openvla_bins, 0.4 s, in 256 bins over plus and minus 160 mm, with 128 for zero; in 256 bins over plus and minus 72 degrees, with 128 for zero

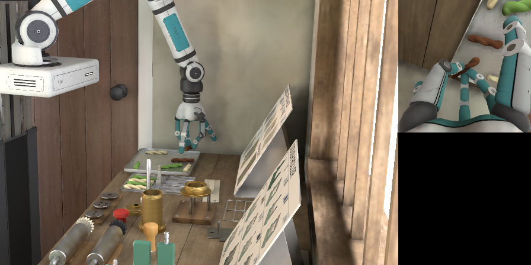R -30 40 2171, -3 97 24, -83 -15 53, 10, tips 0 -14 147, 98 -32 140, 8 10 146, -8 11 146, -101 -32 139. Base. Camera 1423, 2 -97 -24

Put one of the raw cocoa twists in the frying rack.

116 110 101 128 133 129 0 128 128 128 128 128 128 128 128 128 128 128 128 128 128 128 128 128 128
